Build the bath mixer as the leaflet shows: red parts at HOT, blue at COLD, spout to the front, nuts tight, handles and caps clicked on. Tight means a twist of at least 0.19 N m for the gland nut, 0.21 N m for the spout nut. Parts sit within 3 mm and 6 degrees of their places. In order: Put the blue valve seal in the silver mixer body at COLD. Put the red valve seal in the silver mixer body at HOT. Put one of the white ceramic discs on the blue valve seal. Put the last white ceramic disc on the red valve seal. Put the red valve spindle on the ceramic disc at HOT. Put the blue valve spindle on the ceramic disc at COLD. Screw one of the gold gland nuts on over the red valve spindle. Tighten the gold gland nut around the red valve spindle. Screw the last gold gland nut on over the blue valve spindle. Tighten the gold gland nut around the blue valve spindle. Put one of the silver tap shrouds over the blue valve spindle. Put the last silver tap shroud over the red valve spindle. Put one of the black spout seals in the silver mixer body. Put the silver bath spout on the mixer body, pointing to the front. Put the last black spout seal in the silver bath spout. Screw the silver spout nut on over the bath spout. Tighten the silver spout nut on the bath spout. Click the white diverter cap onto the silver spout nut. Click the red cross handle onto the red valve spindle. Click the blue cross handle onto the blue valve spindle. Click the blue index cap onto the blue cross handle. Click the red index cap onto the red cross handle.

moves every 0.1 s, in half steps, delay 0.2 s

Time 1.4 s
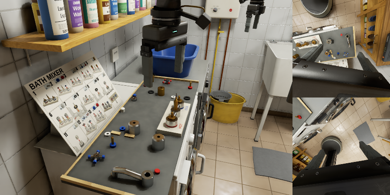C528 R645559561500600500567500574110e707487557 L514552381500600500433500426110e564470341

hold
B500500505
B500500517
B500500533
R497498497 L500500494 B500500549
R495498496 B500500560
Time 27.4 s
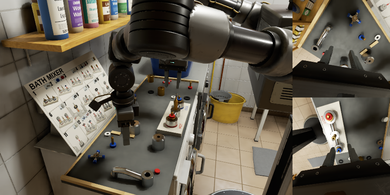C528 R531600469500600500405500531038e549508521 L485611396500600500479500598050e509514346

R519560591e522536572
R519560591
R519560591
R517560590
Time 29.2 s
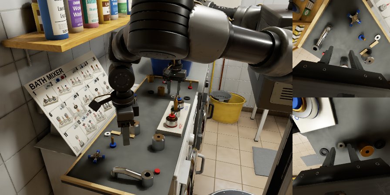C528 R538629509500600500405500531038e561529557 L485611396500600500479500598050e509514346

R500526500 L471514552
R499518502 L455528575
R499506502500500500477 L445532590
L440534599
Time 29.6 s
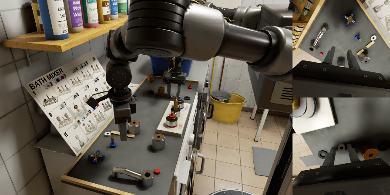C528 R538633509500600500405500531038e560532556 L482611401500600500479500598038e507515352

L441536597
R501500498 L446542589
L453548575
L468546552
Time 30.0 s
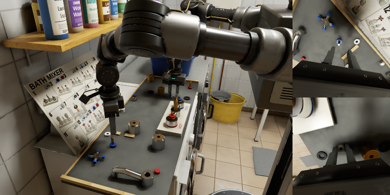C528 R538634509500600500405500531022e560532556 L471618420501600500479500598038e502522374

R500498500500500500493 L482538530
R500488497 L493524508
R499474489 L497514500
R498456466
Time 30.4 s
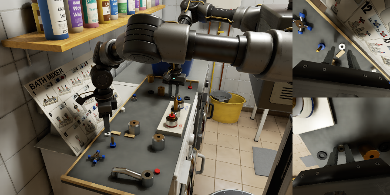C528 R538634509500600500405500531022e560532556 L464627431501600500479500598038e502531390

R495444445
R495444429
R498448424
R504444426e475458441
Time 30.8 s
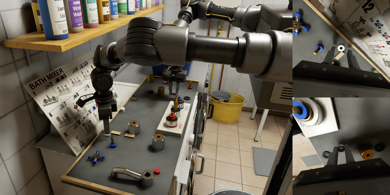C528 R537626504500600500405500531022e558527552 L463629431500600500479500598038e502532390

R508438427e481448443
R514448430e482458444
R515464431e482470447
R511488445
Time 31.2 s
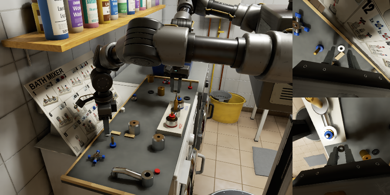C528 R538615489500600501405500531022e553519541 L463629431500600500479500598038e502532390

R506504466
R503510484
R501510496
hold
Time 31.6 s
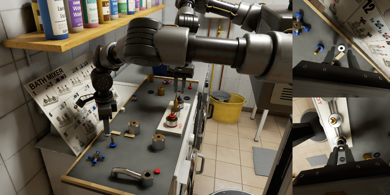C528 R540611478500600501405500531022e550515531 L463629431500600500479500598038e502532390

hold
hold
hold
hold
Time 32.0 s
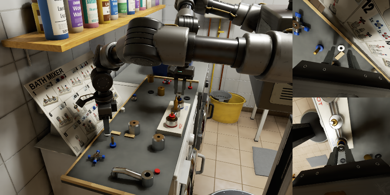C528 R540612477500600500405500531022e549517531 L463629431500600500479500598038e502532390

hold
R502504501
R502506501
R502510501
R502510501
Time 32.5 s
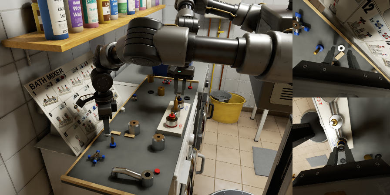C528 R540613477500600500405500531022e549517531 L463629431500600500479500598038e502532390

R500510500
R500510500
R500510500
R500512500
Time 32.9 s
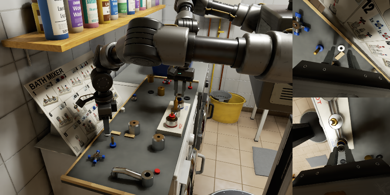C528 R540615477500600500405500531022e549518531 L463629431500600500479500598038e502532390

R500510500
R500510500
R500508500
R501508498
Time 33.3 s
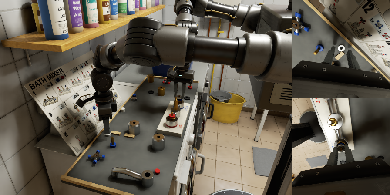C528 R540617477500600500405500531022e549520531 L463629431500600500479500598038e502532390

hold
hold
R500500500
hold
hold
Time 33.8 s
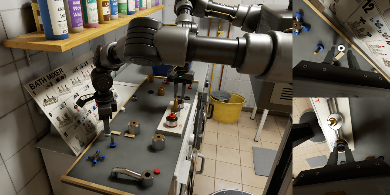C528 R540618477500600500405500531022e548521531 L463629431500600500479500598038e502532390

hold
R500500500500500500514 L500510500
L502520501
L503528500
L500524500
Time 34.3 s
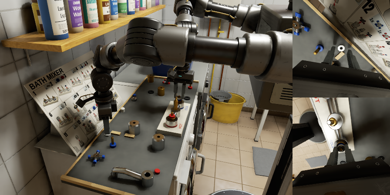C528 R540618477500600500405500531022e548521531 L463629431500600500479500598038e502533390

L498516499
R500498500 L500506500500500500477
R501490498
R502478501
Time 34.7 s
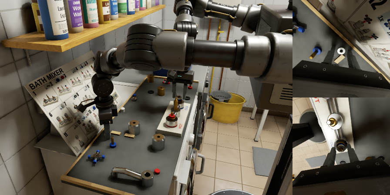C528 R540618477500600500405500531036e548521531 L463634431500600500479500598038e502536391

R502464513500500500505
R502460528500502500500
R507472556500506500500
R511490584498510499500 L500498500
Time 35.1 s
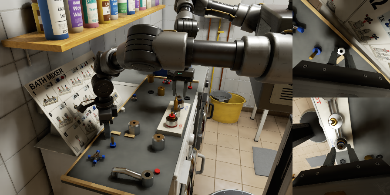C528 R540614478500600500405500531036e549518532 L464634431500600500479500598022e502536391

R517506605498512499500 L502486501500500500493
R520512611500514500500e559506597 L506472502
R526514610500514500500e564506588 L526454504
R531512607500512500503 L549442505
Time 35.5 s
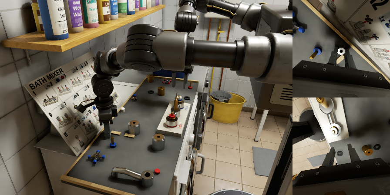C528 R542611493500600500407500536041e557516547 L464633431500600500479500598021e502536391

R537512604500512500500 L571438509
R544514605503512500500 L589444514
R549514602503514500494 L600460516
R555514598500514500500e593512570 L607476517e506474487
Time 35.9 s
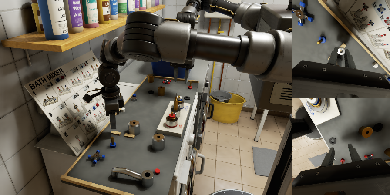C528 R548613515500600499411500545044e572518565 L472623432500600500479500598021e502527385

R562512578500510500500 L612492515
R563510555500508500500 L613498517
R549514529 L613498517
R525518514 L607492517
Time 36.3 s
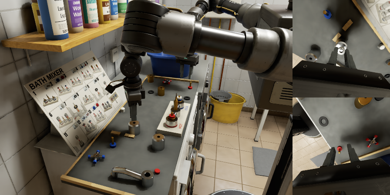C528 R558616534500600499415500552038e590521579 L492617436499600500479500598021e503522381

R509518505 L597474516
R502512501 L587458513e513462530
R500506500 L579460510e513464530
L570476511
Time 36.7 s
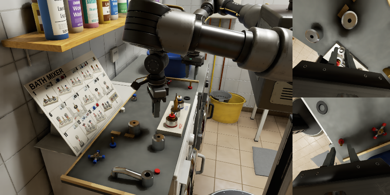C528 R565619538500600499416500554038e596525583 L514615439500600500479500598021e503521385

L547500507
L526514504
L507518501
L502512501
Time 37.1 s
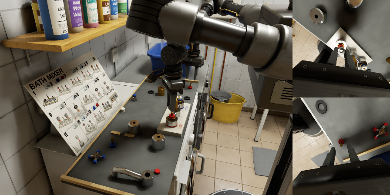C528 R565620538500600500416500554038e596525583 L527610441500600500479500598021e505516391

L500504500
hold
hold
hold
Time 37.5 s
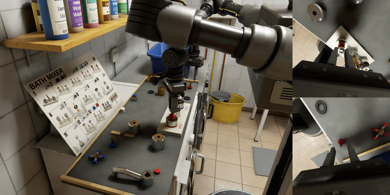C528 R565620538500600500416500554038e596525583 L528612442500600500479500598021e505518392

hold
L500502500
L500504500
L503508500
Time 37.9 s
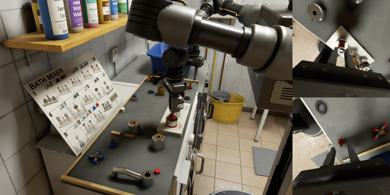C528 R565620538500600500416500554038e596525583 L528612442500600500479500598021e505518392

L501510498
L500512500
L500510500
L500510500
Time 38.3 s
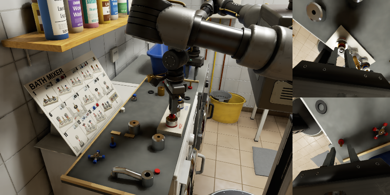C528 R565620538500600500416500554038e596525583 L529614442500600500479500598021e505519392

L500510500
L500510500
L501510498
L501510498
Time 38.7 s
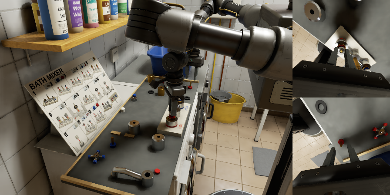C528 R565620538500600500416500554038e596525583 L528616442500600500479500598021e504521392

L500510500
L500506500
hold
hold
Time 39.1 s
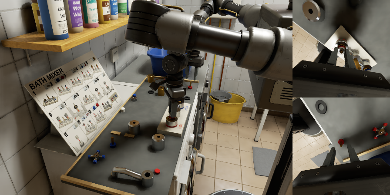C528 R565620538500600500416500554038e596525583 L529618442500600500479500598021e504522393

L500500500
hold
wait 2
R500514500502502501500 L500500500500500500514
R501530498
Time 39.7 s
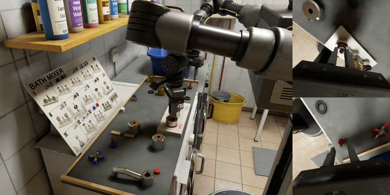C528 R565620538500600500416500554038e596525583 L529618442500600500479500598021e504522393

R501548498
R498556499
R500552500
R500540500500500500500 L500498500
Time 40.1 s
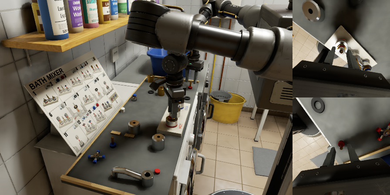C528 R565627538500600500416500555038e594529583 L528618442500600500479500598035e504522393

R500522500 L500488500
R500508500500500500477 L498476499
L484468491500500500505
R501500498 L463468481
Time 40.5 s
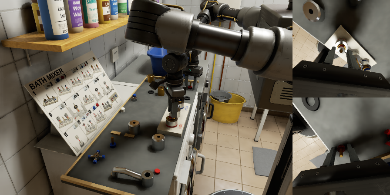C528 R565634538500600500416500555038e593535583 L528616442500600500479500598035e504522392

L434480469
L412498458
R500500500500500500491 L398512450
R500498500 L396516449
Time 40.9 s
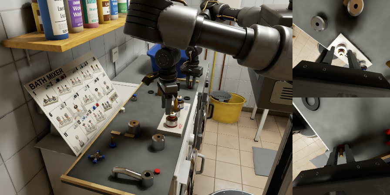C528 R565634538500600500416500555023e593535583 L519611437500600500480500598040e504518386

R498486499 L396514452e498506448
R494472498 L396514452500500503503
R476454487e479460484 L393514449
R457442470 L396514449
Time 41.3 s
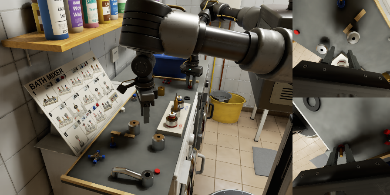C528 R565633538500600500416500555023e593535583 L498614427501600500480500598040e503520373

R440444447 L401514453500500500494
R436456428 L409516458
R440476413 L436514470
R447492403 L462514483
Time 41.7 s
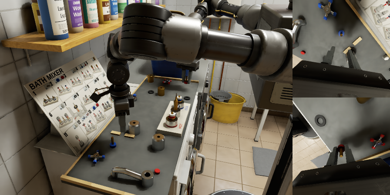C528 R556622531500600500416500555023e586526578 L478617418501600500480500598037e502522367

R451498398e411496417 L485512492500500503500
R451498396e418494412 L496510499
R452496397e426494409
R454490398
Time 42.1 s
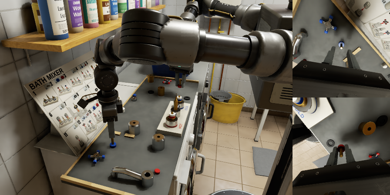C528 R545620511500600501416500555023e568524563 L471620414500600500480500598037e502525368

R458466408
R467448413
R470442410
R472448404
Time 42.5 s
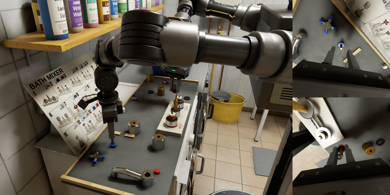C528 R536616492500600500416500555023e555522545 L471620414500600500480500598037e502525368

R477444405e477458416
R481436412e490438417
R487442412e496436411
R490462406e493458408
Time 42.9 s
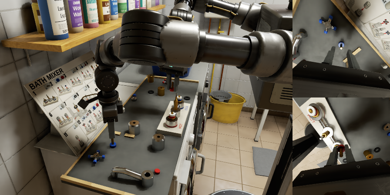C528 R531605473500600500416500555023e549514529 L471620414500600500480500598037e502525368

R491500404e484498409
R490532409e479528412
R492554418e478546419
R494558431
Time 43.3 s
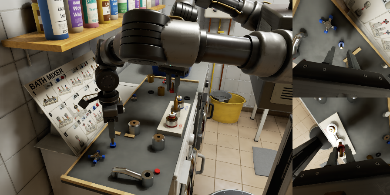C528 R529600454500600501416500555023e547506510 L471620414500600500480500598037e502525368

R499550456
R500536479e490538481
R500522494
R501512498
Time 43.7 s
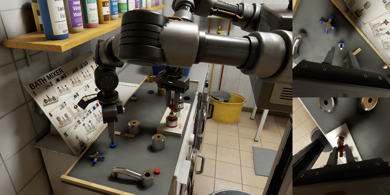C528 R528610442500600501416500555023e544515496 L471620414500600500480500598037e502525368

L500500500
hold
R500500500
hold
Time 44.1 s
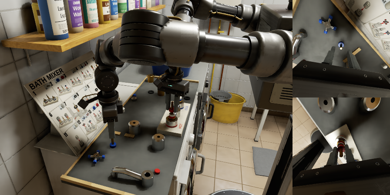C528 R528613442500600500416500555023e543519496 L471620414500600500480500598037e502525368

hold
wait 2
R503504500
R503508500
R502510501
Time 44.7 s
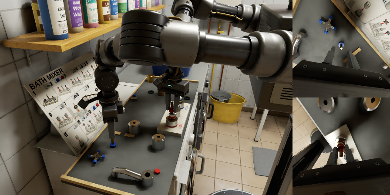C528 R528613442500600500416500555023e543519496 L471620414500600500480500598037e502525368

R502510501
R502510501
R502510501
R500510500
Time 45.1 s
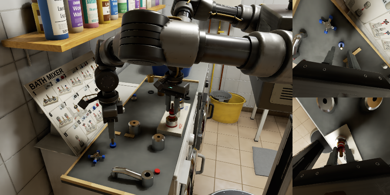C528 R528615442500600500416500555023e543520496 L471620414500600500480500598037e502525368

hold
R500506500
hold
hold
R500500500
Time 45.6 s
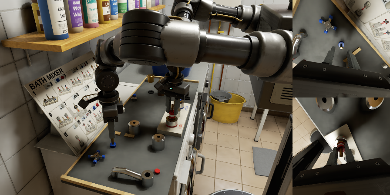C528 R528616442500600500416500555023e542521496 L471620414500600500480500598037e502525368

hold
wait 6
R500500500500500500514 L502514501
R500500500500500500512 L502530501
L502550501
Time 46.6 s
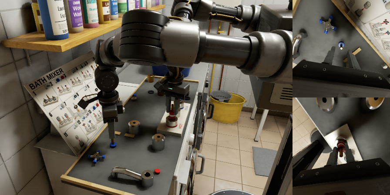C528 R528616442500600500416500555023e542521496 L471620414500600500480500598037e502525368

L500556500
L500552500
R500498500 L500540500
R502488501 L502524501
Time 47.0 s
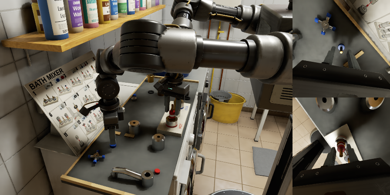C528 R528616442500600500416500555035e542521496 L471629414500600500480500598037e501531369

R502472501 L500508500500500500477
R500440500 L500500500
R502416504500498500517
R497410524500484500500
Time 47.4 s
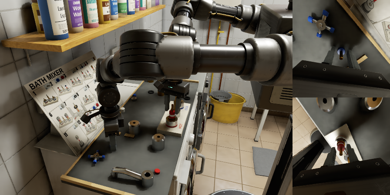C528 R528613442500600500416500555035e543519496 L471634414500600500480500598032e501535370

R494426553500466500500
R486448589500440500500e525446575
R482466617500420500500e530452593 L500498503
R480490632501410498500e531468601 L503488503
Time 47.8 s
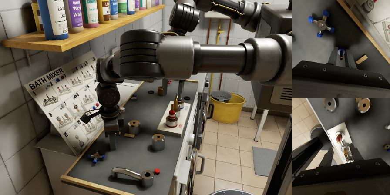C528 R528597446500600500411500545052e546508502 L471634414500600500480500598023e501535370

R481508637501408498500e531484601 L509476508
R479522639501406498500e530496596 L524460521
R479524636500406500500e531500589 L541450538
R481526637500406500500e534500583 L557444553
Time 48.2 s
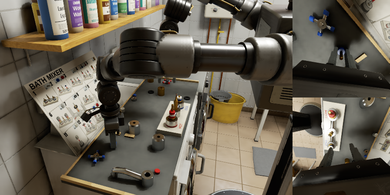C528 R524594471500600500401500488052e552501521 L472632415500600500480500598023e501533369

R481526637500406500500 L568446562
R481526637500406500500 L578460569
R481524637502406501500e532522570 L580474573
R479526636502406501500e530538575 L584488574e505490561
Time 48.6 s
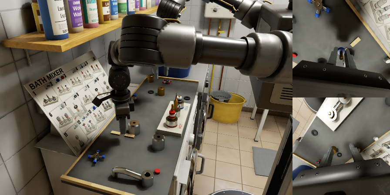C528 R519599499500600500428500431052e558501538 L482622424499600500479500598023e502527372

R481528637502404501500e529550573 L584496577e507494568
R481528637500406500500e527552563 L584500577
R481526635500406500500e523550552 L584500577
R479526633500408500500e517546539 L584492574
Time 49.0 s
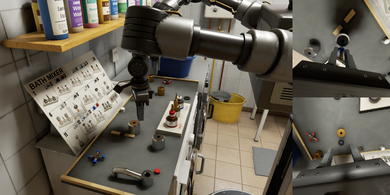C528 R515604526500600500485500401052e565508553 L498618439499600500480500598023e502524384

R480526629502410501500e510542528 L583482573
R484534606502426501500e503546518 L577460567e530456575
R490542579502446501500e496544510 L569444561e537440570
R493544544502470501500 L560436553
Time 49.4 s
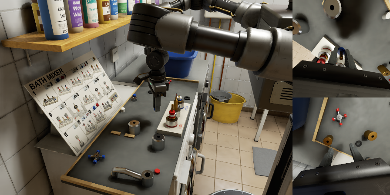C528 R511610553500600499546499411052e568517561 L515617454500600500479500598023e505524399

R495536517 L553448546
R496524499 L548478542
R497514497 L547510541
Re500512503 L548528545
